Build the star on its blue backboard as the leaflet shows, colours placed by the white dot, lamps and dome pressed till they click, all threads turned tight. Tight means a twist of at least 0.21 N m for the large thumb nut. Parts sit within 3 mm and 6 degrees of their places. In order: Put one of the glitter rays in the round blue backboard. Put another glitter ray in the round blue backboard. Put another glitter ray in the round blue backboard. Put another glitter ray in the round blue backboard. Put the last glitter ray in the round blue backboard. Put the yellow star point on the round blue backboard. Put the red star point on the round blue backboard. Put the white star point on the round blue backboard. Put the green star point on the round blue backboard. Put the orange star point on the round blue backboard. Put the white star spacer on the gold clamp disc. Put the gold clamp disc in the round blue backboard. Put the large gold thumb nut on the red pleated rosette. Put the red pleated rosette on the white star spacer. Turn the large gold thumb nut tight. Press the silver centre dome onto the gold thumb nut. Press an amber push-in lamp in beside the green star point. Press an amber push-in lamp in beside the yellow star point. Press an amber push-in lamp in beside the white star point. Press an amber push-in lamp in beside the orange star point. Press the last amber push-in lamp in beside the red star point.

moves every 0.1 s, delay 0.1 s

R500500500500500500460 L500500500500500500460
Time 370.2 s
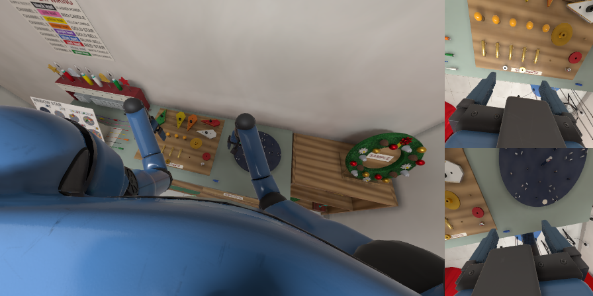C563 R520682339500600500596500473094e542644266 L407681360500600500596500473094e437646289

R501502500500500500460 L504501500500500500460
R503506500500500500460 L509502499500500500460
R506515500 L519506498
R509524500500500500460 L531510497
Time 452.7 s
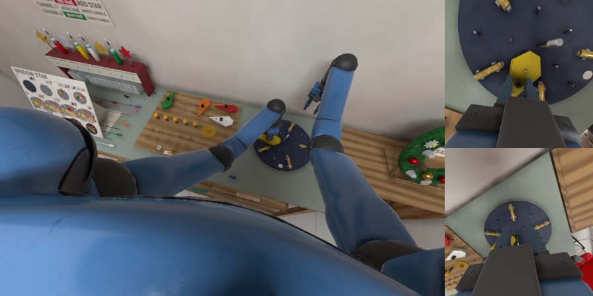C563 R604647376500600500584500445038e578610303 L561681358514599501504500400027e494627303

L497461502500498500500
L493463506499493500500
L488472511498488501500
L485481515497485501500
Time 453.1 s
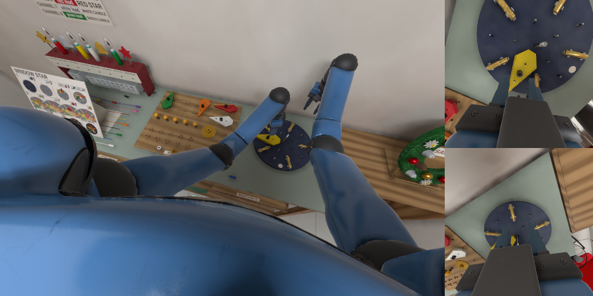C563 R604647376500600500584500445038e578610303 L559665359514599501509500400038e495625305

L483488516497483501500
L482492516498482502500
L482494516498482502500
L483495517498482501500
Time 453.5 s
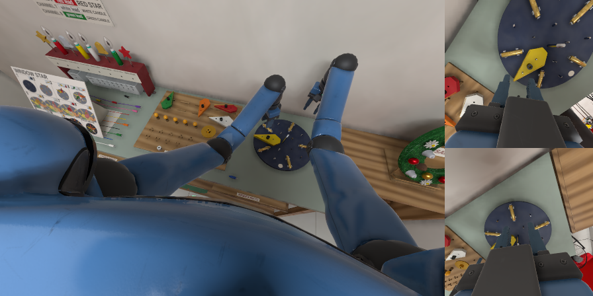C563 R604647376500600500584500445038e578610303 L552659366512599501534497406038e493623309

R497499500500502500500 L483495517498481501500
R491500500500506500500 L482495517498482502500
R486500500501510500500 L481495517498482502500
R482499501502512500500 L482495516498482501500
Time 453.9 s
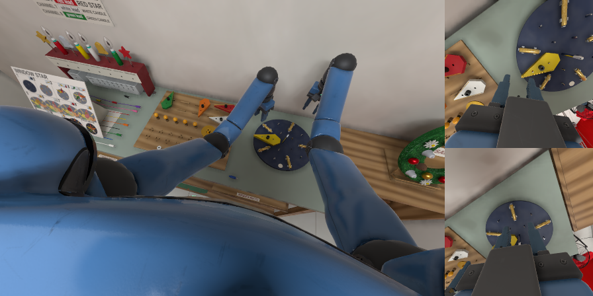C563 R602647376500600500581500442038e577611303 L544657374510600501559495419038e491621314

R479498501503514499500 L482495516498482501500
R476498502505516499500 L483495516499482501500
R475498502506518500500 L482495517499482502500
R474498502505518501500 L483494517499482502500
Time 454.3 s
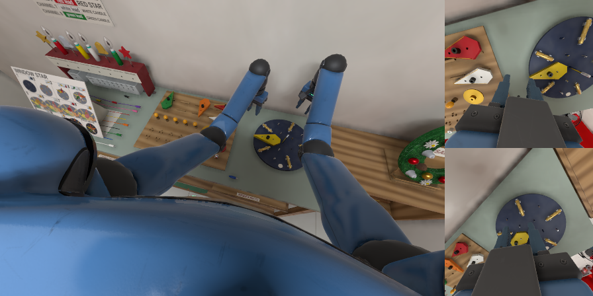C563 R593647376502600505567503426038e572616301 L537655381508600500579494439038e488619318

R473498502504518502500 L483494516499482501500
R473499502504518502500 L482495516499482501500
R473499501504518502500 L482495517499482502500
R473499501503518503500 L482495517499482502500
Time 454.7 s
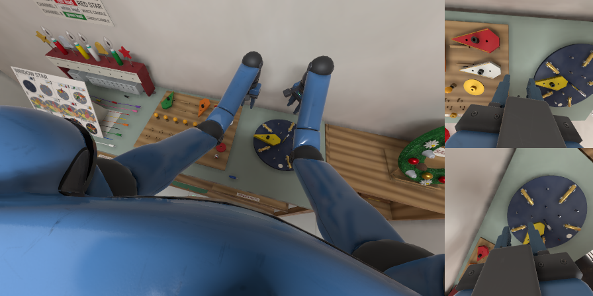C563 R581646378502599512543510410038e566620299 L529652389506600500593495464038e486615323

R473499501502518503500 L482495516499482501500
R473499501502518503500 L483495516500481501500
R476499501501516503500 L483495517500481501500
R482499501501512503500 L482494517500482501500
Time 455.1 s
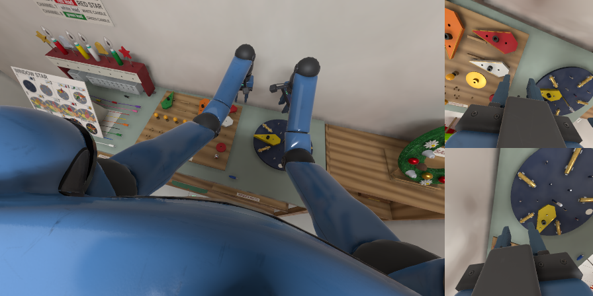C563 R568646378502599515513515402038e559622297 L520650397503600500600497495038e483610329

R489500500501507502500 L482495516499482502500
L483495516499482502500
L485495515500484501500
R500499500 L488496511501488501500
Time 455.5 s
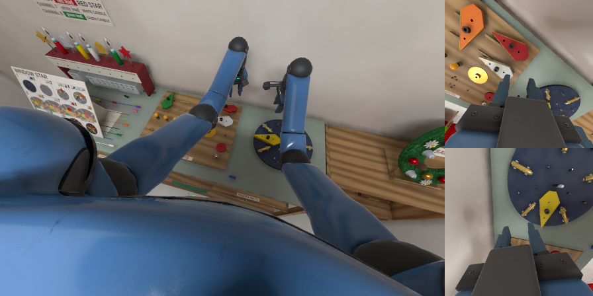C563 R564646378501599516504516401038e558623297 L513648404501600499598499520038e481606333

R500499500 L492497507501493501500
L497499502500497500500
hold
hold
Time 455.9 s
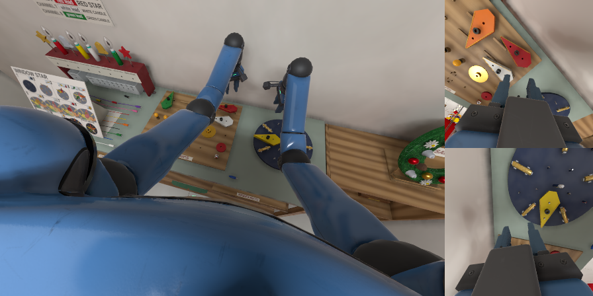C563 R564646378501599516504516401038e558623297 L510647407500600500595500532038e479603335

hold
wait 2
L501499499
hold
hold
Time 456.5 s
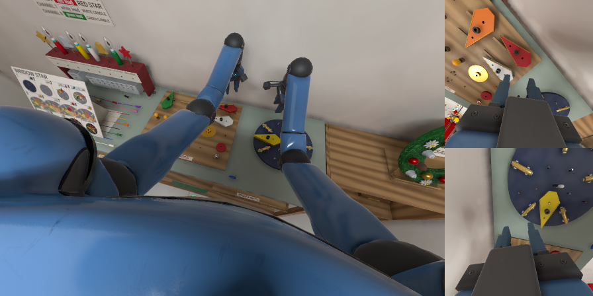C563 R564646378501599516504516401038e558623297 L510647407500600500595500532038e479603335

hold
R500502500 L500502500
R500507500e500507500 L500507500e500507500
R500515499e500516501 L500514500e500516500
R500521500e500521500 L500521500e500521500
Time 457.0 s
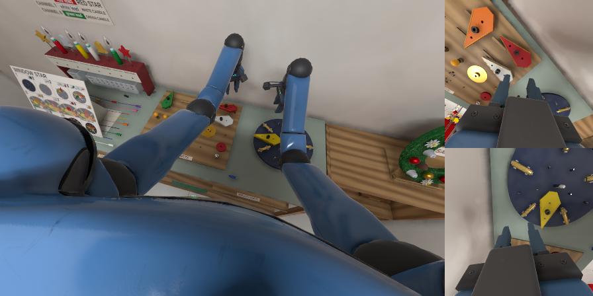C563 R564646378501599516504516401038e558622297 L510648407500600500595500532038e480602335

R500525500e500522499 L500526500e500522499
R500523500e500521499 L500524500e500521500
R500521500e500521500 L500520500e500520500
R500519500e500520500 L500519500e500520500
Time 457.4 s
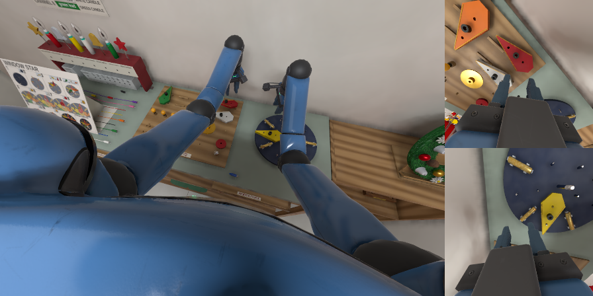C563 R564648378501599516504516401038e558622297 L510649407500600500595500532038e479603334

R500519499e500520500 L499520499e500520500
R500519499e500519500 L500519500e500519500
R500518500e500519501 L500517500e500519500
R500514500e500518502 L500514500e501519501
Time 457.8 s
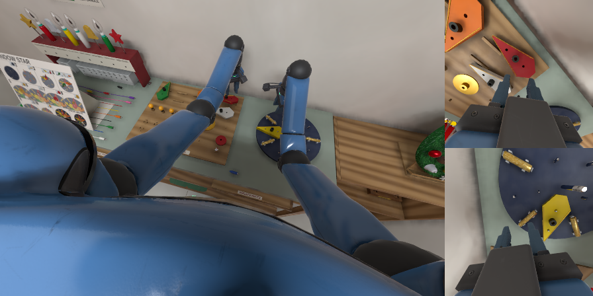C563 R564648378501599516504516401038e558622297 L510649407500600500595500532038e479603334

R500507500e500512502 L500508500e501513501
hold
L500499499
hold
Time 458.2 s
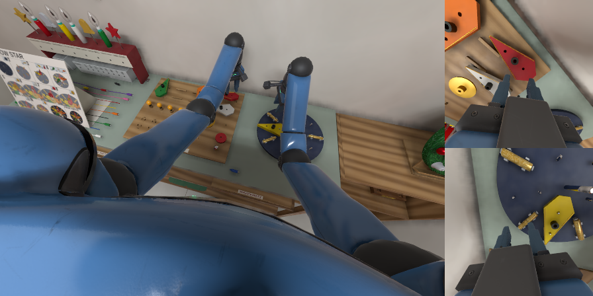C563 R564645378501599516504516401038e558623297 L510647407500600500595500532038e479603335

R499501499
hold
R500498500501500500500 L498501502500500501500
R500493501503500500500 L495501504501500502500
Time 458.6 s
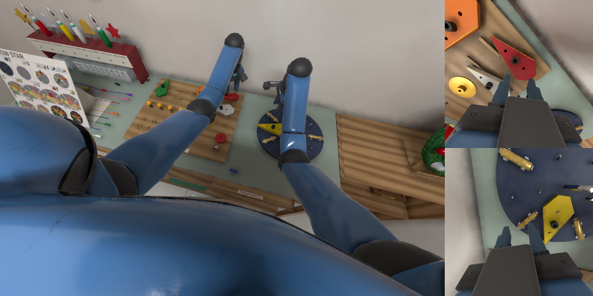C563 R564646378501599516504516401038e558623297 L510647407500600500595500532038e480603335

R498486502506500500500 L492502509502500504500
R494478503508500500500 L488504514503500505500
R485477505507500500500 L488504513503500505500
R474481508505500501500 L491503509503500504500
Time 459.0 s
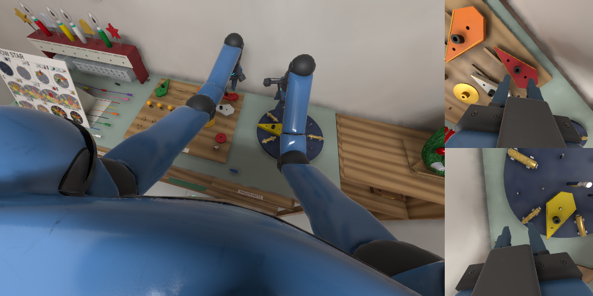C563 R562638380501597525504525403038e557624297 L506649412494600503595505532038e479600336

R472487508 L495501506
R479493505
R488498502500500501500 L499500500
R496500501
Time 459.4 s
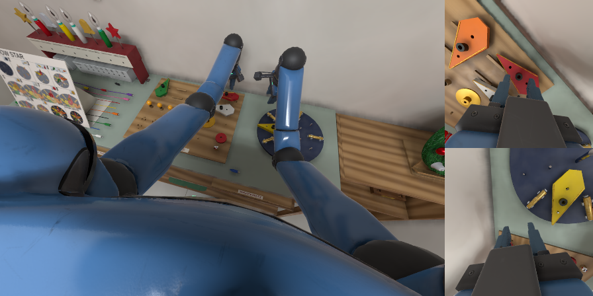C563 R552634382500596528504528404038e553621299 L504650414492600505594506532038e480599337

hold
hold
hold
L500500500
L500503500
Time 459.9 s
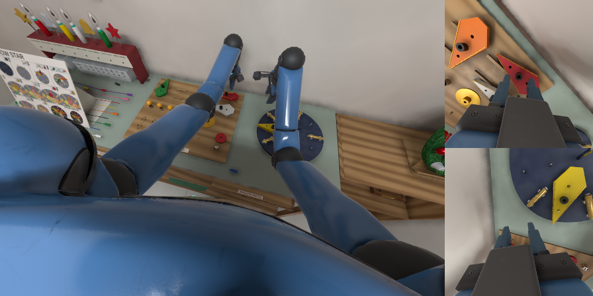C563 R551634383500596528504528404038e552621299 L504650414492600505594506532038e479599337

L500507500
L500512500501499500500
L499515501
L499513501
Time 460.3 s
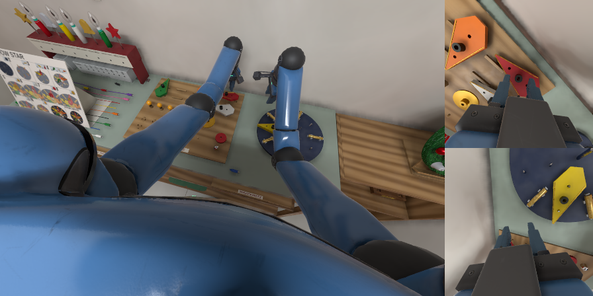C563 R551634383500596528504528404038e552621299 L504653414492599505594506533038e479600337

L499509500
L500504500
hold
hold
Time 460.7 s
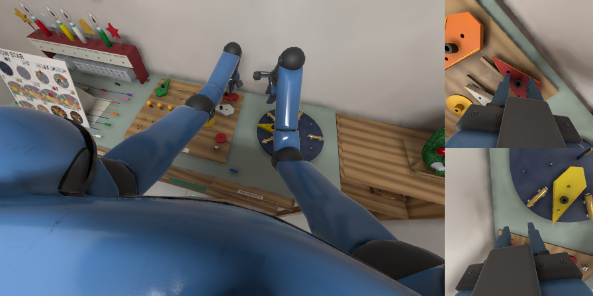C563 R551634383500596528504528404038e552621299 L504657414492599506594506533038e479600337

L500500500500500500462
hold
hold
hold
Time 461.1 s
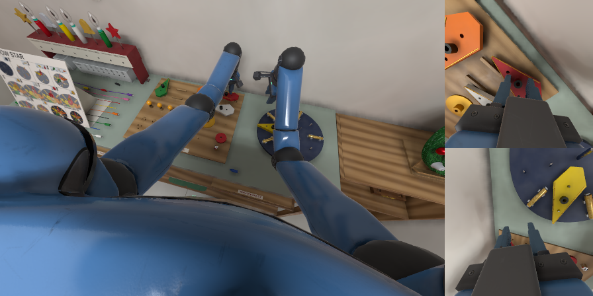C563 R551634383500596528504528404038e552621299 L504657414492599506594506533020e479600337

hold
hold
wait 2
L500493500
L500486500
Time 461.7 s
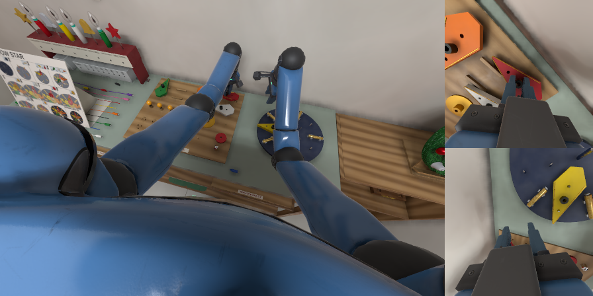C563 R551634383500596528504528404038e552621299 L504657414492599506594506533017e479600337

L500477499
R499499500 L498470500
R494499500 L493468501499501500500
R487500500499500500500 L485471503499502500500
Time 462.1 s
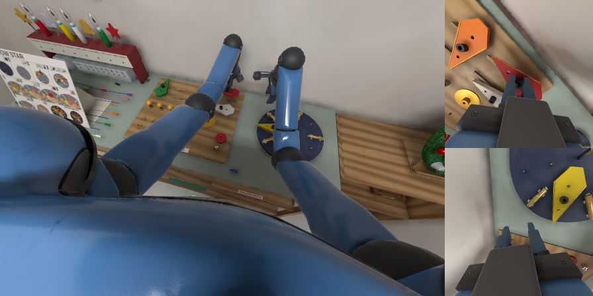C563 R551634383500596528504528404038e552621299 L504648415492599506594506533017e479599337

R475501502498500499500 L472477506498503499500
R464501503498500499500 L460481509498504498500
R455501503498500499500 L454484511498505497500
R450501504497500499500 L453486511498506497500
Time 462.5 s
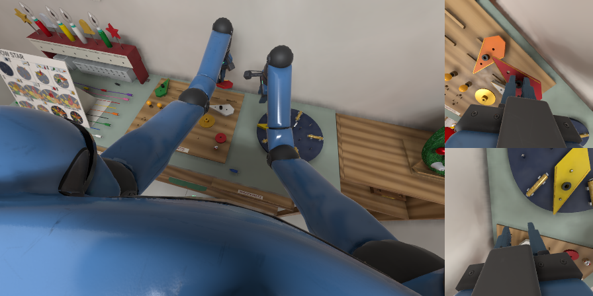C563 R541634384500597526504526404038e546619300 L492637417493600504596505528017e473597340

R450501504497500499500 L453486511498506498500
R451502503497500499500 L454487511498505498500
R450502503498500499500 L457487510498505498500
R450503504498500499500 L462489508499504499500
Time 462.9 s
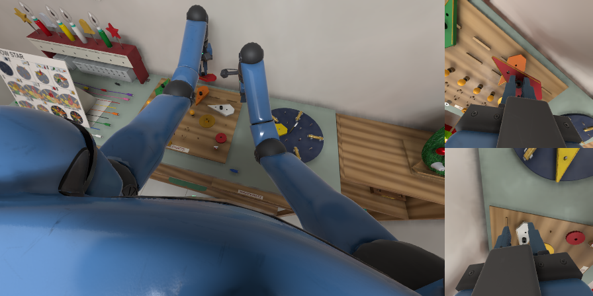C563 R519635385502598521504521402038e535613303 L471631422498600501598502520017e461592345

R455509503498500499500 L473492506499503499500
R462515502498500499500 L484495504
R474523502 L493498501500501500500
R486527501 L499499500
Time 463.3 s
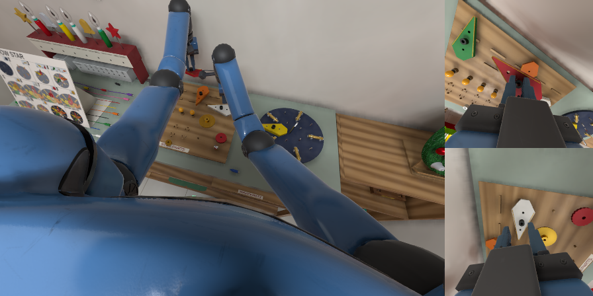C563 R498641387505598518505517402038e523605305 L459628426500600500599500515017e454586348

R494523500500500501500
R499515500
R500508500
hold
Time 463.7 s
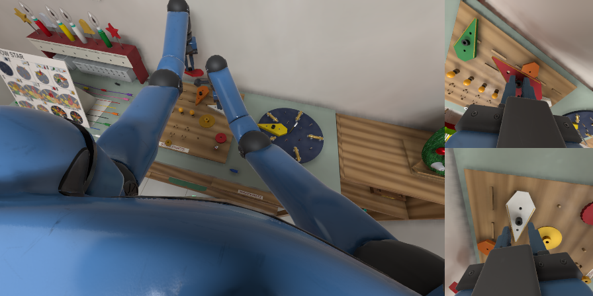C563 R495649387504598517505517402038e522606304 L458628425500600500599500515017e454586348

hold
hold
hold
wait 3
R502503500500500499500 L500499500500511500500
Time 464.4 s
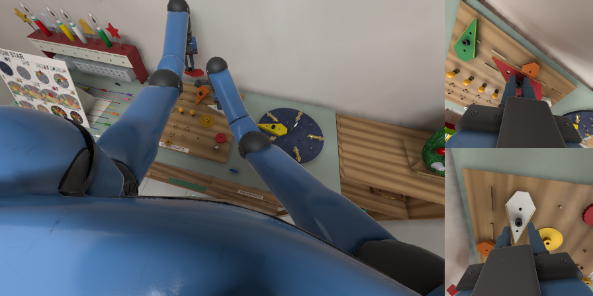C563 R495650387504598517505517402038e523606304 L458628425500600500599500515017e454586348

R503507501 L500499500500525500500
R503513502 L500499500500538500500
R503516503500500499500 L500500499500546500500
R502514503 L500500499500541500500
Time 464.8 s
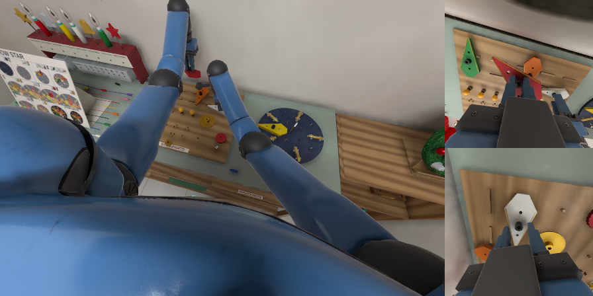C563 R496654388505598517505517402038e523606304 L458628426500600500596500471017e454586348

R501508502 L500500500500530500500
R500504500 L500499500500516500500
hold
hold
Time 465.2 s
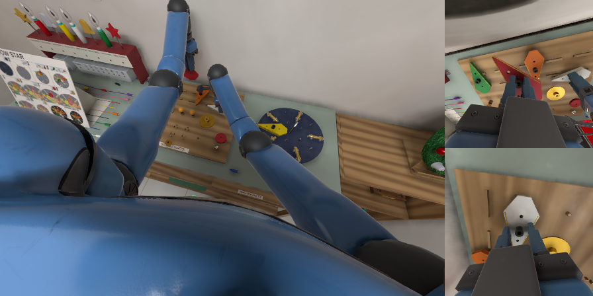C563 R496658389506598517505517402038e523606304 L458628426500600500578500438017e454586348

R500499500500500500462
hold
hold
hold
hold
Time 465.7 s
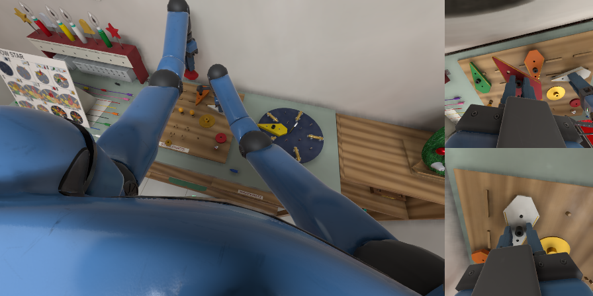C563 R496658389506598517505517402024e523605304 L458628425500600500578500438017e454586348

hold
hold
hold
R500493500
R500485500 L500499499
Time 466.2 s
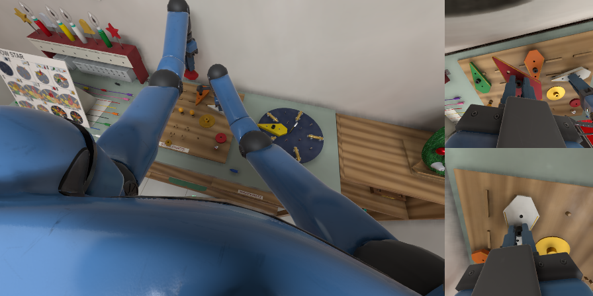C563 R496658389506598517505517402016e523605305 L458628426500600500578500438017e454586348

R500473499 L503499495500501500500
R500464499 L507499491
R503459497499499500500 L508498492503501500500
R508460494498497500500 L506495495508501499500
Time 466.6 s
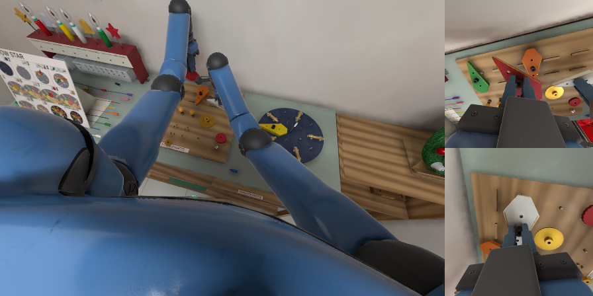C563 R497645388505598517505517402016e523604305 L460627423500600501578501437017e455590346

R515469488498495500500 L505492496512501499500
R520480484499494499500 L506488495516501499500
R518489486502495500500 L511487491517501498500
R514491490506495502500 L516487485517501498500
